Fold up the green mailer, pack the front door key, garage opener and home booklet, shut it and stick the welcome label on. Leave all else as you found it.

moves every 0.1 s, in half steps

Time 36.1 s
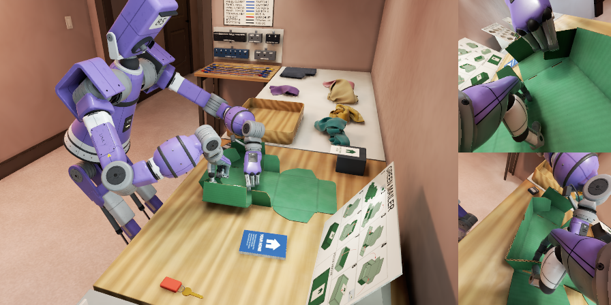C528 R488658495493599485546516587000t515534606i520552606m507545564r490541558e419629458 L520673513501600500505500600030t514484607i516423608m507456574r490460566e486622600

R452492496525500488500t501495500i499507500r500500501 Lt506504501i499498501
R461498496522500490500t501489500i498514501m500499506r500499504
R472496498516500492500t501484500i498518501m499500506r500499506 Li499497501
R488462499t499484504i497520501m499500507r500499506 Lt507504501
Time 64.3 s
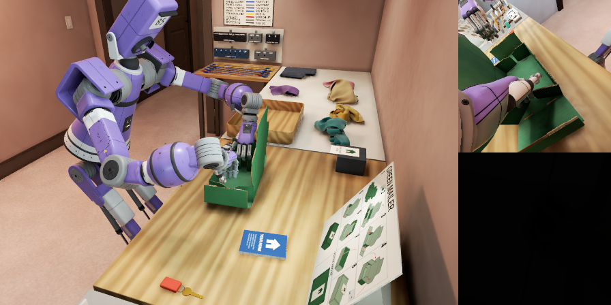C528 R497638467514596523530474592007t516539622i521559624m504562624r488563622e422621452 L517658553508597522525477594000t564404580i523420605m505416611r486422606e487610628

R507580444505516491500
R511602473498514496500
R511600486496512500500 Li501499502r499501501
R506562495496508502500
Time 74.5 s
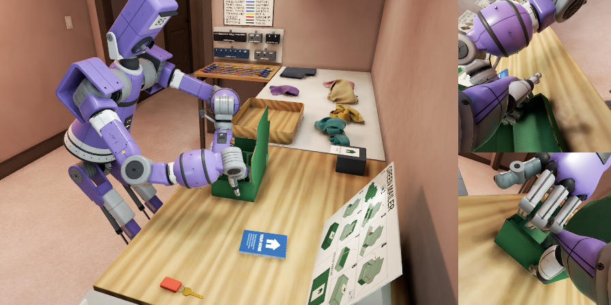C528 R509665491509600502518496598003t515541621i517559624m504559623r487558620e432628466 L491648507502596527508473596000t564404580i523419605m505416611r486422606e492609590

Rt504522490i503480491r501494498 L491520486
L499504498
L500502500
hold
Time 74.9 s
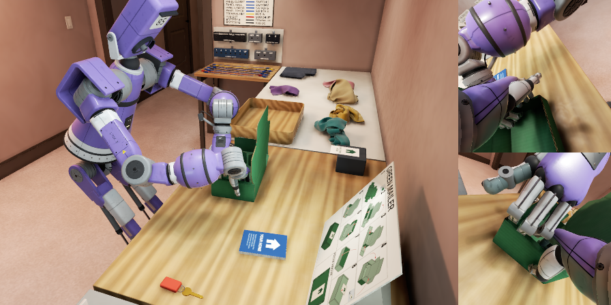C528 R509665491509600502519496598003t517541622i524559624m505559623r488557620e432628466 L491649506502596526508474596000t564404580i523419605m505416611r486422606e491611589

hold
R496510500 L502508504
R496512500 L503516507
R496516500 L505522511
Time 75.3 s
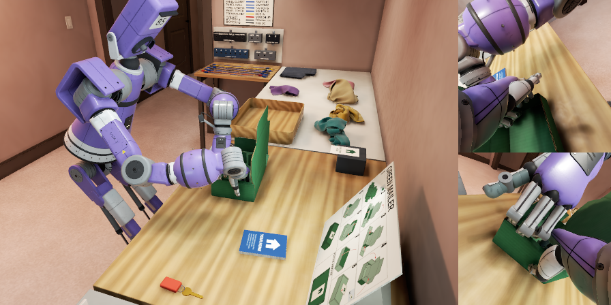C528 R509665491510599502519496598003t517541622i525559624m505559623r488557620e432628466 L491651507502597526508474596000t564404580i523419605m505416611r486422606e491612590

R496518500 L505520511500502500500
R496520500 L506526513
R496522500t501522490r501494497 L505532515
L507538519
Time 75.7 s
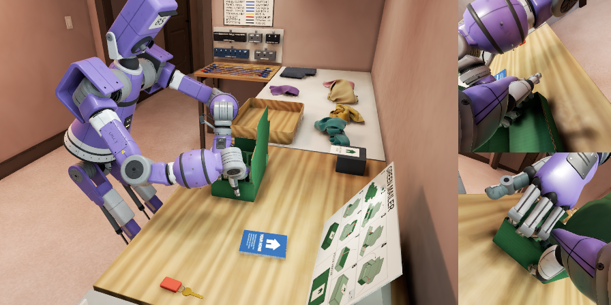C528 R509665491510599503519496598003t517541622i525559624m505559622r488557620e432628466 L491653508503597522509478597000t564404580i523419605m505415607r486422606e490613592

R496524500 L508542521m499501505
L508540521510500502500m499502505
Lm499503506
L506534517514498502500m499504507
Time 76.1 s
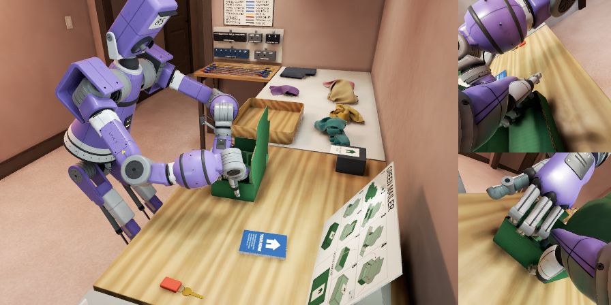C528 R509666491510599503519496598004t517540622i525559624m505559622r489557620e432628466 L491654508503598520510480597000t564404580i523419605m505415606r486422606e490614594

Lm499504508
R504502498500500500500
Rt501522491i495479491m500496499 Lm499504509
Lm499503510
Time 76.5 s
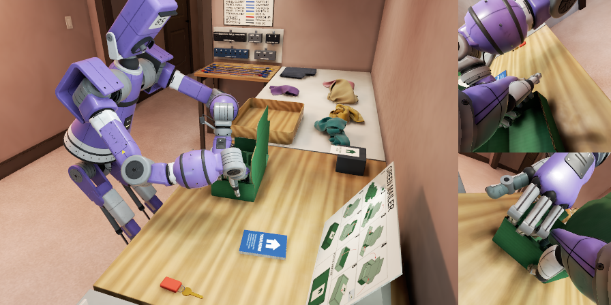C528 R510666491511599502519495598004t518540622i526558624m505558623r489557620e432628466 L491653508504598520510480597000t564404580i523419605m505416608r486422606e490614594

R502504499
Lm499502509
Rt499523489i492479489 Lm499502508
R504502498500500500500 Lm499502507
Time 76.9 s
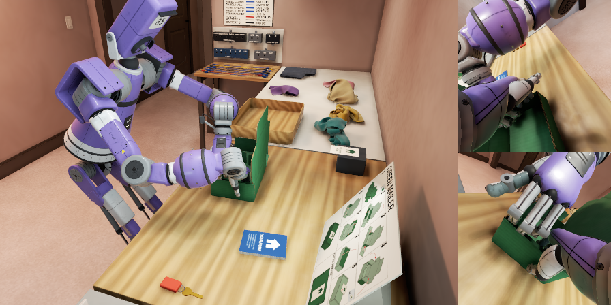C528 R510666491511599502519496598004t518539623i526558625m504558623r489556620e432628466 L491653508504598519510481598000t564404580i523419605m505417612r486422606e490614595

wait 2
Lm499500505
Lm500499505
Lm500498505
Rt499523490i494478488 L505540515m500497505
Lm499497504
Rt498521490
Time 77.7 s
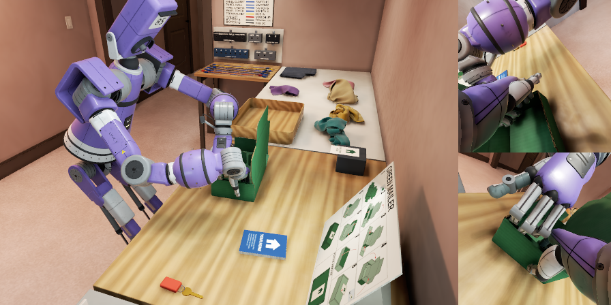C528 R510666491511599502519496598004t518539623i524558624m504558623r489556620e432628466 L492653509504598519510481598000t564404580i523419605m505418612r486422606e490614595

Rt499511496i497490496m500498499r500497499 L502532510m499496504
Rt501500500i501500500m500501500r500501500 L502516504
Rt501499500i501501500 L500512500
Rt500498500i502502500m500502500r500502500 L500512500m500496503
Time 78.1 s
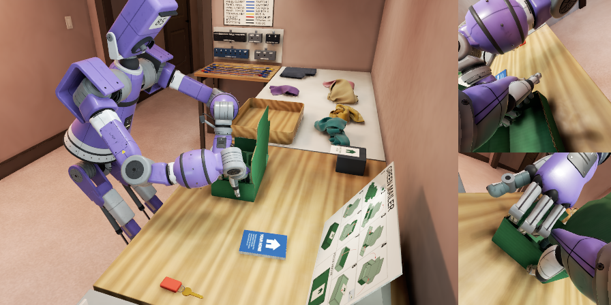C528 R510665491511599502519496598007t519538623i524560625m504559623r488558620e432628466 L491652508503598522510478597000t564404580i523419605m504418613r486422606e490613593

R500476500500498504500t499498500i501502500m500502500r500502500 Lm500495502
R496432500t499497500i501503500m500504500r500504500 Lm500494501
R492402502497504504500t498492500i499506500m500506501r500507501 L503488507507500501500
R487394501496510506500t498492501i498505500r499507501 L507444510504502503500m500494501
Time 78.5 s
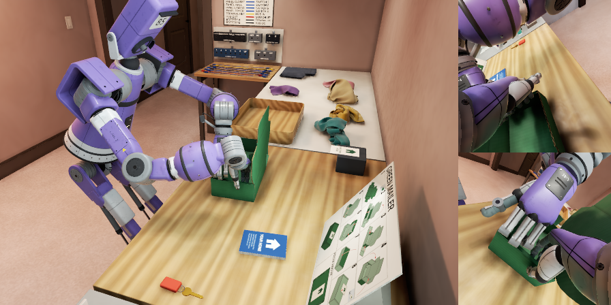C528 R509654491509600501520497598014t518534623i525563625m504563623r488562620e433625464 L492651509503597524510476597000t564404580i523419605m505415614r486422606e490613593

R474410506493524512500i497504501m500504502 L525424535493504503500m500498499
R455432508487542519500t498496501r499503501 L549440576479508503500m500502497
R458464509487540519500i498501501 L566470608471510505500m500503497
Ri499499500 L579478620469508506500
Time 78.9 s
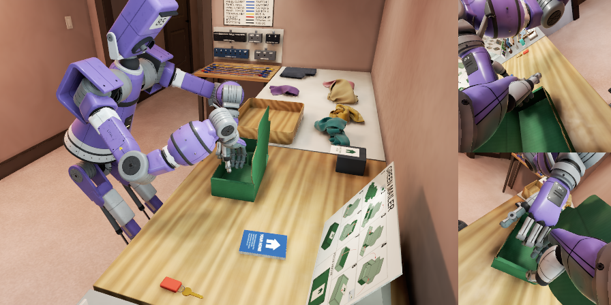C528 R502638492498600493542508590028t516527624i521572626m504567625r487567621e433621461 L498639521502599512518488598000t564404580i523419605m505415612r489420606e492610607

R488504497499502503500i500494499r500501500 L571484595476500505500
L529494544486500504500m500501500
R499502498i500499500
Ri500501500
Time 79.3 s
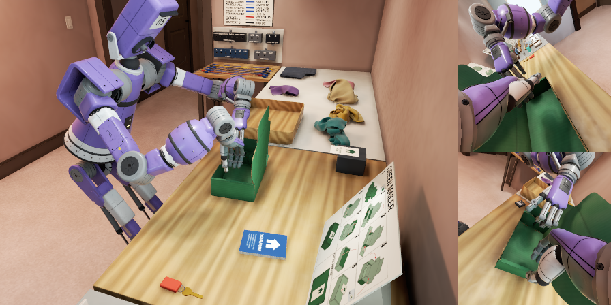C528 R501639492496600492543509590025t515527624i521567625m504567625r487568621e431622460 L507637533500600500519500598000t564404580i523419604m505416611r486422606e489611621

hold
hold
hold
R498500501 L500502500
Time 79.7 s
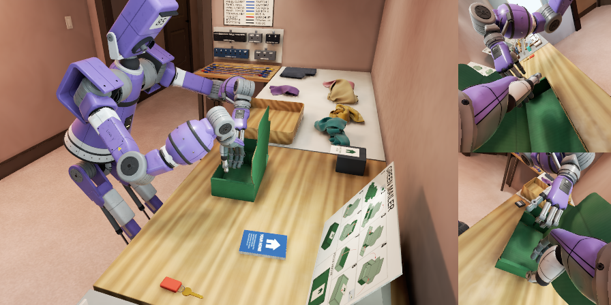C528 R501639492496600492543508590026t515527624i521568625m504567625r487568621e431622460 L507637533500600500518500598000t564404580i523419604m505416611r486422606e489611621

hold
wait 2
Lt503504502i500499503
Lt512523515i499494513m500496504r501498502
Lt506554534i499483519m500489510r501491509
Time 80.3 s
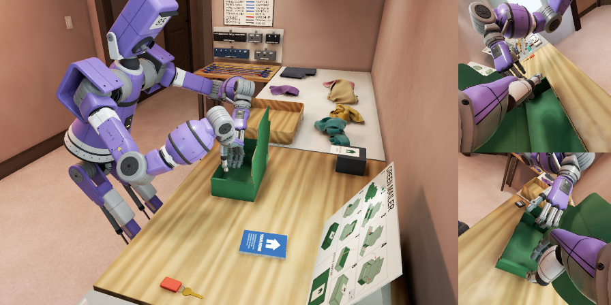C528 R500639492496600492543508590026t515527624i521568625m504567625r487568621e431622460 L507637533500600500518500598000t568409583i523417609m505415612r486422606e489611621

Lt477581542i499474513m500482512r501481514
Lt446585530i499483506m499483509r501477512
Lt446561512i499493501r500481506
Lt469532499m500495502
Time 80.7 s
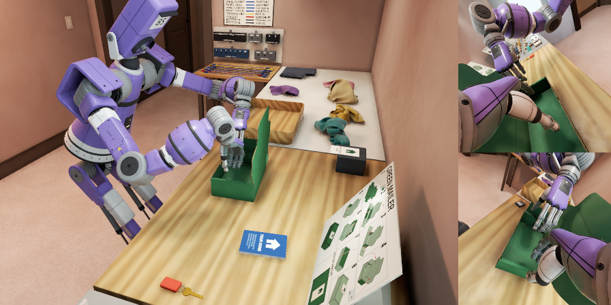C528 R501639492496600492543508590026t515527624i521568625m504567625r487568621e431622460 L507637533500600500518500598091t530500626i522393623m504395624r488397621e489611621

Lt490513497
Lt494504499
R505506520495500503500t500493500i500506500m500507500r500506500 L513500527494502501500t494492501i500511502m500508500r500507500
R512514554487500506500t500488500i500512500m500512500r500512500 L540500576483504501500t496484501i500516501m500512500r500513500e474496572
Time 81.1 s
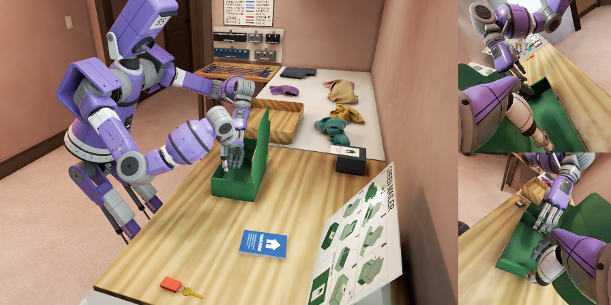C528 R501639493496600491543510590028t515526624i521568625m504568625r487569621e432622460 L508637534500600499519501598096t517511624i521396624m504395625r487394621e488611622

R520520584480500509500t500483500i500516500m500517500r500516500 L562500617474504501500i500515501m500512500r500513500
R522522594478500510500t500482500i500518500m500518500r500518500 L568498630471504500500t500489500i500511500m500512500r500513500
R516520572482500509500t500482500i500518500m500518500r500518500 L566500626471506498500t500489500i500511500m500512500r500513500
R506510532t500482500i500518500m500518500r500517500 L565500620473506499500t500486500i500512500m500512500r500513500
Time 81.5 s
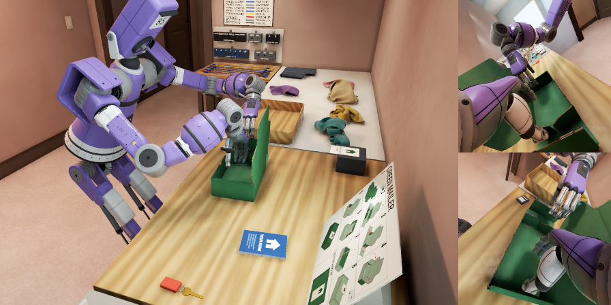C528 R504643509489597477542525587070t515505624i521590625m504590625r487590622e442621471 L521637559500598479522521595066t515494625i521414626m504411625r487412621e479610641

Rt500483499i500515499m500517500r500514500 L558518605478502499500t500487500i500512500m500512500r500512500
Ri500509499 L547546586486494498500t500490500i500512500m500512500r500512500
Ri500504499r500507500 L530582554496484497500t500491500i500512500m500512500r500512500e476516520
L519614531505476497500t500491500i500512500m500512500r500512500e473524517
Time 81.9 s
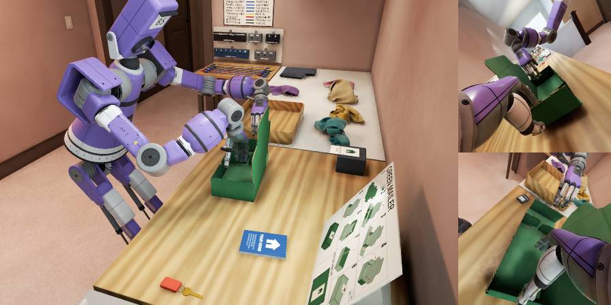C528 R504644510489597477542526587096t515489623i521605624m504606626r487605622e442621471 L531646576502595468519531593037t515480625i521430626m504426625r487427621e474612647

L509602514510478498500t500490500i500506500m500512500r500510500
L502554504t500497500i500504500m500505500r500505500
Lt500496500m500504500r500503500
Lt500498499i500503499
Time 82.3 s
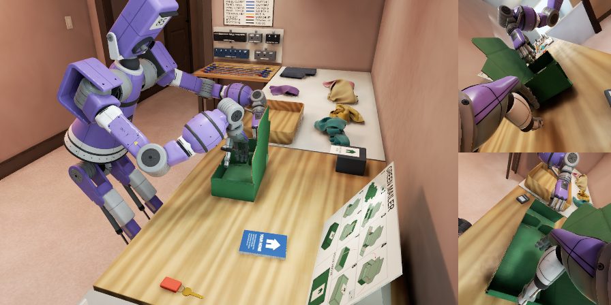C528 R504643510489597477542526587096t515488623i521606624m504606625r487607622e442621471 L532659578506596472510527596021t515472625i521437626m504436626r487436621e471615648

Lt501490497i500507498m500504499
Lt500499500i500501500m500501500
Lt500493498i500503499m500502499
Lt499503501i500496501m500499500
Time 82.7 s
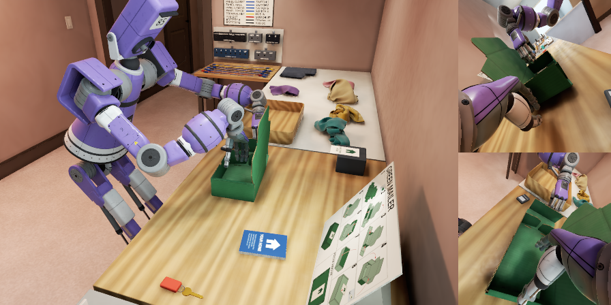C528 R504644510489597477542526587096t515488623i521606624m504606625r487607622e442621471 L532659578506596472510527596013t516467624i521440625m504438625r487437621e471615648

hold
Li500497501
hold
hold
Rt505502501i500503499
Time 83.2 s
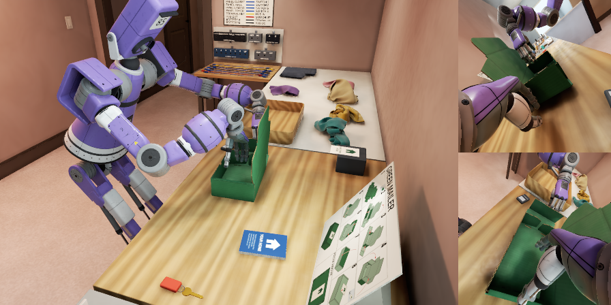C528 R504644510489597477542526587096t515488623i521606624m504606625r487607622e442621471 L532659578506596472510527596016t515469624i521438625m504438625r487437621e471615648

Rt531520502i502513494m500508499r500502499
Rt556551490i503522488m500519495r499511496
Rt555579470i505532477m500533487r497527486
Rt521591454m500537480r496532480
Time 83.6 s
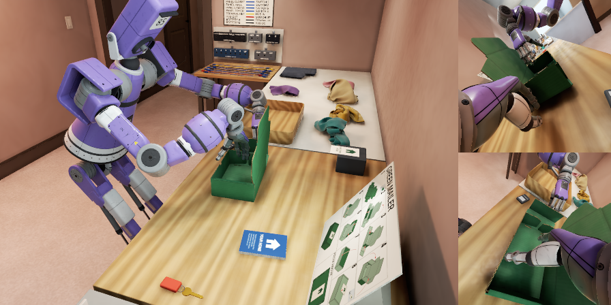C528 R504644510489597477542526587070t577547608i524630610m504632618r485626614e442621471 L532659578506596472510527596016t515469624i521438625m504438625r487437621e471615648

Rt488572459m500522487r497521485
Rt477541475m500512490r498509492
Rt487513493i501502498m500502497r499502498
Rt497502499i499485508m500492505r500497502
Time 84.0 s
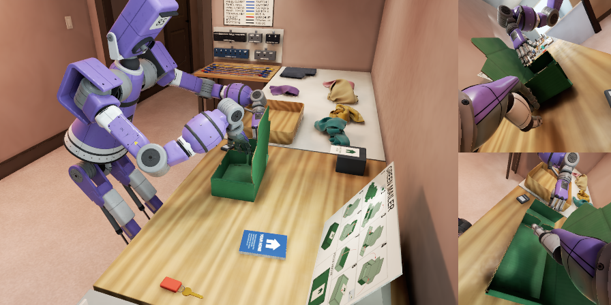C528 R504644510489597477542526587027t560602575i526638603m504649605r483641602e442621471 L532659578506596472510527596016t515469624i521438625m504438625r487437621e471615648

Rt502498502i498461511m501467514r502480511
Rt503496504i497450504m501449509r503456512
Rt504495504i498461495m501448499r503448502
Rt504496502m500468494r502459493
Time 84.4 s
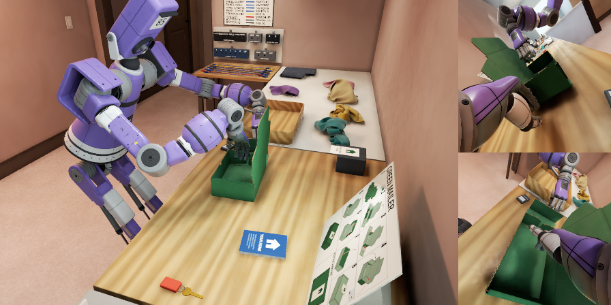C528 R504644510489597477542526587000t563598579i523586609m505593615r486591612e442621471 L532659578506596472510527596016t515469624i521438625m504438625r487437621e471615648

Rt501498501
Rt501498501i500496497m500495498
Rt500499501r500498499
R503524501
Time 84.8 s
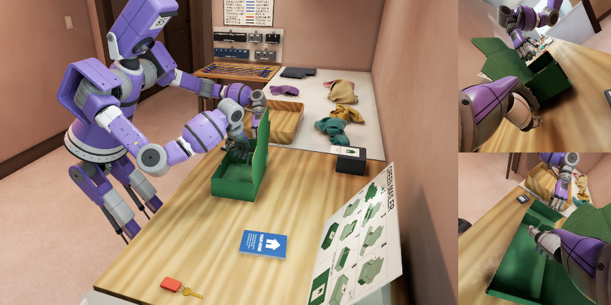C528 R505644510489597477542526587000t564596580i523581605m505585611r487579606e442621471 L532659578506596472510527596016t515469624i521438625m504438625r487437621e471615648

R509568500
R508604498 L500518496
R504614498 L500548491
R502600499 L498556486
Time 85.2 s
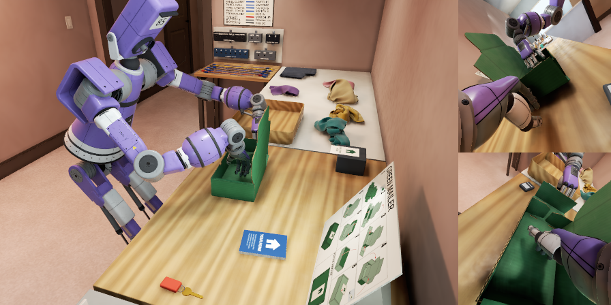C528 R506665510488597477542526587000t564596580i523580605m505585611r487579606e438627473 L532665577506596472510527596016t515469624i521438625m504438625r487437621e471617646

R500570500 L494532478
R498542501 L492502473492500502500
R500516500 L491480471477502502500
L490470469465504505500
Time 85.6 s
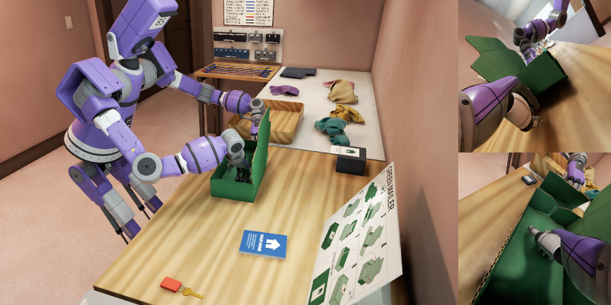C528 R506671510490597478542524587000t564596580i523580605m505582610r487579606e436630474 L531664571504592462510537592015t515469624i521438625m504439624r487437621e470621644

L490468465459506506500
L493468461458506504500m499498501
Rm499503502 L492472460456508505500m499497501
Rm499503503 L492472464461510507500
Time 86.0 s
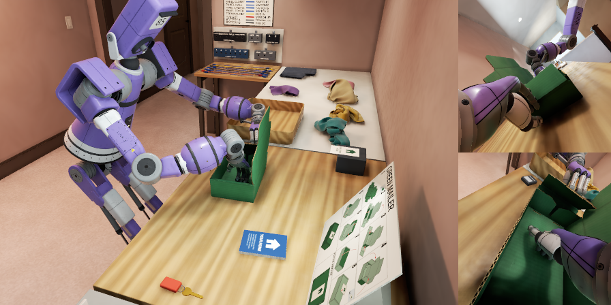C528 R506671510490597478542524588000t564596580i523580605m505582610r487579606e436631474 L528657563498577436513564576016t515469624i521439625m504438625r487437621e469627639

Rm499504503 L493468466468510506500m500498501
L495468467480510505500
Rm499505503 L493474461492510502500i500497501m500501500e515496480
L491488458504510498500
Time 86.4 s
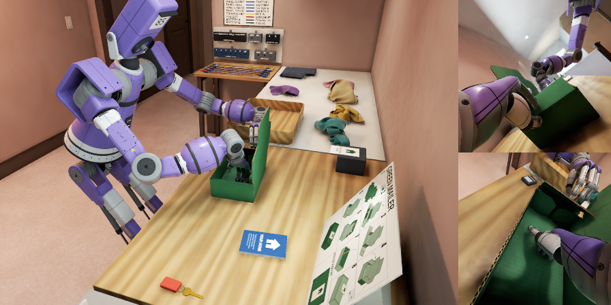C528 R506671510490597478542524588000t564596580i523580605m505582610r487579606e436631474 L527651555492569428516573567016t515469624i521438625m504437626r487437621e471629633

Rm499505504 L492502460514508498500
L494508469516506497500
Rm499506504 L499506485
Lt500499501m501501500
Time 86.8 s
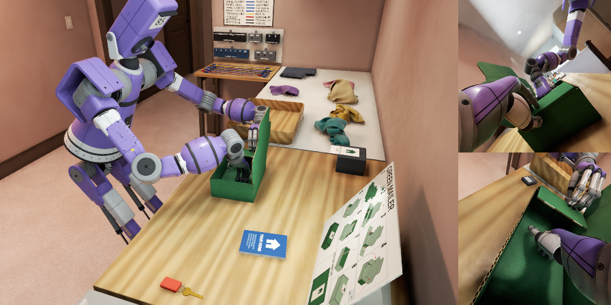C528 R506671510490597478542524588000t564596580i523580605m505582611r487579606e436630474 L525652550490574434520567572017t515469624i521437626m503437626r487437621e474628631

Rm499507504 Li500501500
hold
L498502492512504497500m500501499
Rm499508504 L495504480532508492500
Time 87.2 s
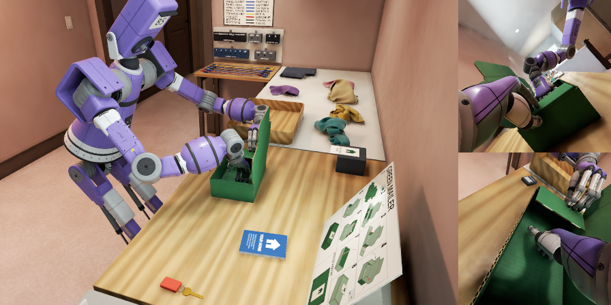C528 R506671510490597478542524588000t564596580i523580605m505582611r487579606e436630474 L525652550491578438522562575017t515469625i521437626m504437626r487437621e474627631

L493510475549508486500i500501499
L493518477556504483500t501499499
Rm499509503 L495526485550502483500m500501500
L499530489538500487500t501497499
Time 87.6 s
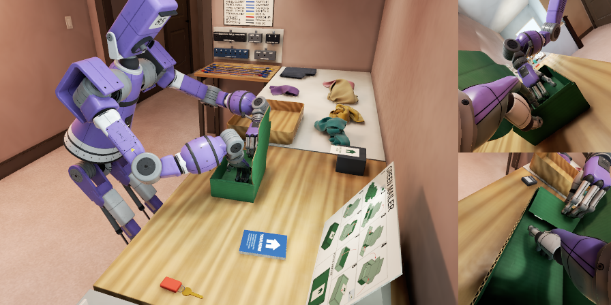C528 R506671510490597478542524588000t564596580i523580605m505583611r487579606e436630474 L524656547499596471530528591018t515471625i521437625m504438625r487437621e480620630

R499512498 L498532492531500490500i500501500e515482491
Rm500509503 L498530492527500492500t501496499
L499532494527500492500i500502500
Rm500510504 L500536496523500493500t501495499
